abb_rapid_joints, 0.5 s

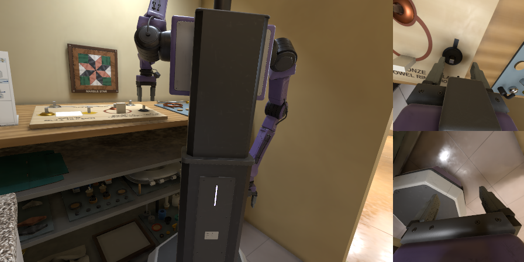R joints 39 23 40 64 -147 -26 118, 200 -240 421, 0 0 -100, 0 -100 0, 94. L joints 154 -6 -14 129 34 -33 11, 391 311 934, 1 0 -100, 57 -82 1, 64. Torso joints 758. Base. Camera -738 129 1082, 96 -9 -27, -7 -99 7
T_ROB_R: MoveAbsJ [39.4,22.9,39.5,64.2,-147.0,-26.2,118.2], vmax, fine, tool0;
T_ROB_R: g_MoveTo 94.0;
T_ROB_L: MoveAbsJ [153.7,-6.3,-14.3,128.5,33.7,-33.1,11.0], vmax, fine, tool0;
T_ROB_L: g_MoveTo 63.6;
Set_torso [757.5];
Set_base [0.0,0.0,0.0];

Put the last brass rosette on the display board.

T_ROB_L: MoveAbsJ [143.7,-13.2,-8.9,105.6,36.9,-47.7,29.4], vmax, fine, tool0;
